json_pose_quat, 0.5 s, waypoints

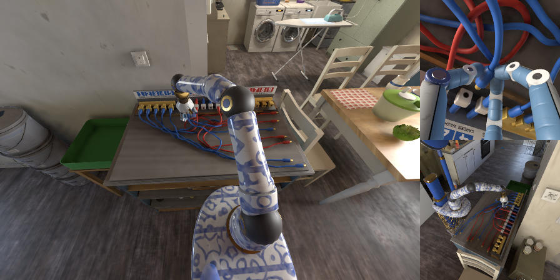R 634 236 69, 21 0 -98, -3 100 -1, 11, tips 0 -17 145, 11 8 142, 2 10 139. Base. Head -4 53. Camera 14 146 650, 60 -4 -80, -7 -100 0
{"arm": {"position": [0.634, 0.236, 0.069], "rotation": [0.105, -0.014, 0.994, -0.003], "gripper": 0.011, "thumb": [0.000, -0.017, 0.145], "index": [0.011, 0.008, 0.142], "middle": [0.002, 0.010, 0.139]}, "base": [0.000, 0.000, 0.000], "head": [-0.070, 0.925]}

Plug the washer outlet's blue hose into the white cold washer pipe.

{"arm": {"position": [0.658, 0.234, 0.058], "rotation": [0.111, -0.011, 0.994, -0.001], "gripper": 0.030, "thumb": [0.000, 0.016, 0.123], "index": [-0.020, -0.011, 0.115], "middle": [0.022, -0.013, 0.114]}}
